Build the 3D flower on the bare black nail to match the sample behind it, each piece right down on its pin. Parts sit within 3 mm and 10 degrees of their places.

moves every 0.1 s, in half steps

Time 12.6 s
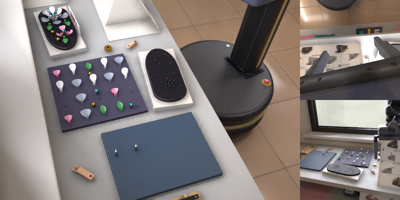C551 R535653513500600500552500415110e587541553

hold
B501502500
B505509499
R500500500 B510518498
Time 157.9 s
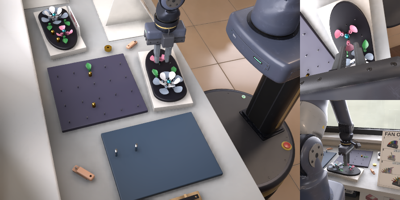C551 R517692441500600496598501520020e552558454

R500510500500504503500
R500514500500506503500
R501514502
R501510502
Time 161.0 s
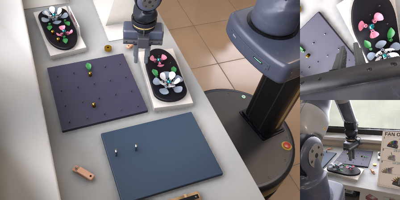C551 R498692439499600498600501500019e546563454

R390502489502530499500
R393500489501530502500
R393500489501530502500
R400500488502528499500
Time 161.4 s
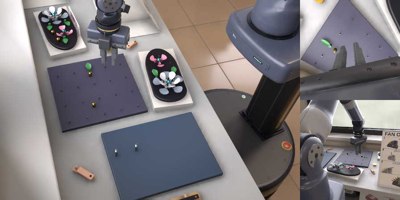C551 R475692436500600499597500477019e535574452

R417500493502522499500
R438502495501516502500
R466510498500510503500
R486520499
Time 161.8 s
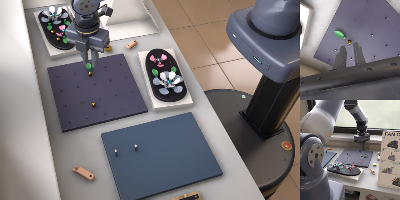C551 R463694435500600500594500467019e528584452

R497520500
R500512500
R503504500
R503502500
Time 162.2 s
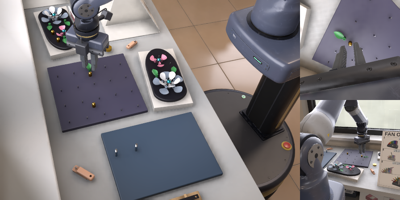C551 R463697435499600500594501467019e527586451

hold
hold
R501500502
R501504502
R501514502
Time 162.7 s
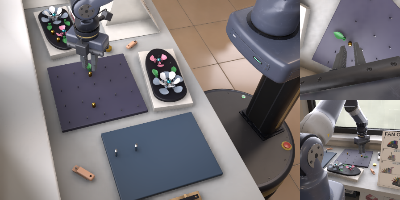C551 R463697435499600500594501467019e527586451

R501524502
R503528500
R501524502
R501518502
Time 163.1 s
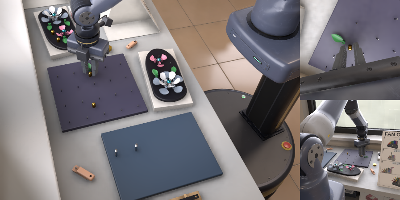C551 R463703435499600500594501467019e525590451

R501508502500500500481
hold
hold
R502500499
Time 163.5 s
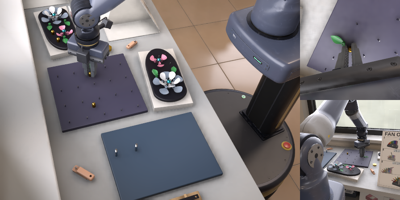C551 R463704435499600500594500467010e525591451

R502498499
R501492502
R501484502
R503466503
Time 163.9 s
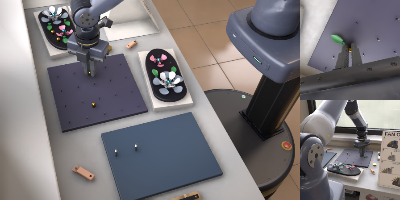C551 R463703435499600500594501467010e525590451

R507452502
R523454509
R543464516
R569478525
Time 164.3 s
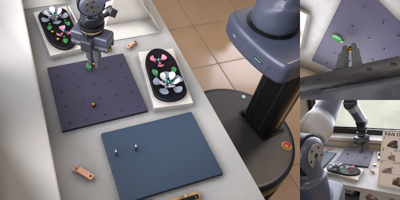C551 R468694437499600500594501467010e530581452

R593490534
R606496538
R611498539
R612498538
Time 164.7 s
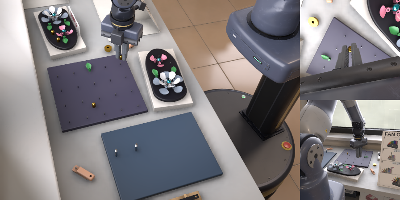C551 R489693444499600500594501467010e540568456

R611498539
R612498541
R604498537
R584498530
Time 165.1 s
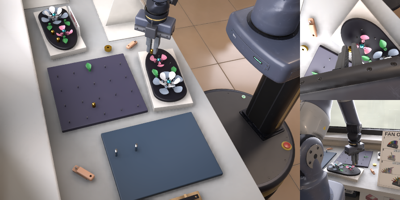C551 R510693452499600500594501467010e549559460

R561498521
R533500511
R514502504
R504504502
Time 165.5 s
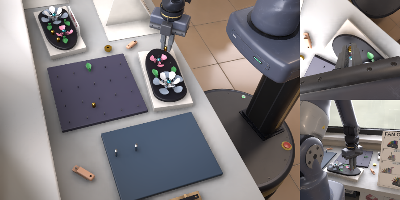C551 R521693456499600500594501467010e552556461

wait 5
R500500500
hold
R500500500
hold
hold
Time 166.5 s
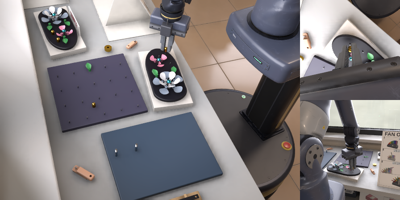C551 R521694456499600500594501467010e552557461

R500502500
R501506502
R501510502
R501512502
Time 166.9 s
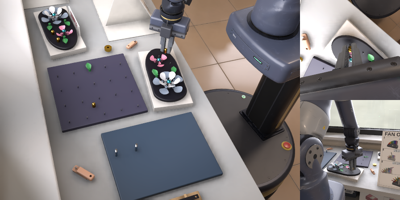C551 R521695456499600500594501467010e550558461

R500512500
R500512500
R501510502
R501508502
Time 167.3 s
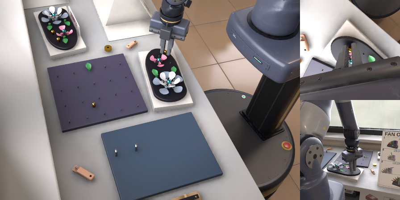C551 R521697456499600500594501467010e548559461

R501510502
R501510502502500499500
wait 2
R501508502
R501506502
R501500502
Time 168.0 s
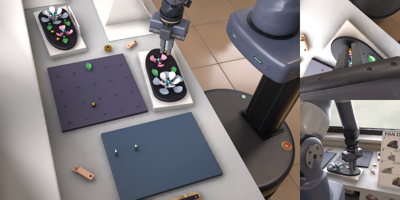C551 R521697456500600500594500467010e549559461

R501494502
R501492502
R500492500
hold
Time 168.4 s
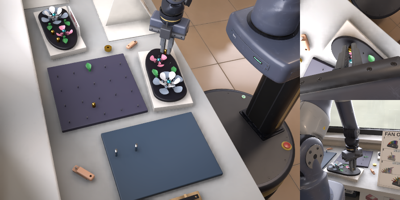C551 R521696456500600500594500467010e550558461

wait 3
R501500502
R501502502
R501504502498500501500
R501506502
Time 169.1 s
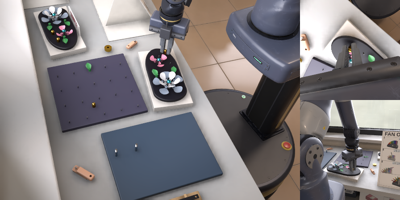C551 R521696456500600500594500467010e549559461

R500506500
R500508500
R500506500
R500506500
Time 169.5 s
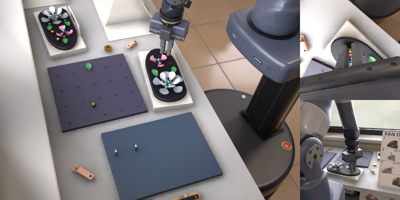C551 R521698456499600500594501467010e548560461

hold
hold
R500500500
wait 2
R500502500
R500504500
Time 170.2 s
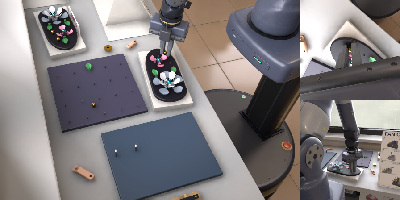C551 R521699456499600500594501467010e547560461

R500504500
R500504500
hold
R500500500500500500510
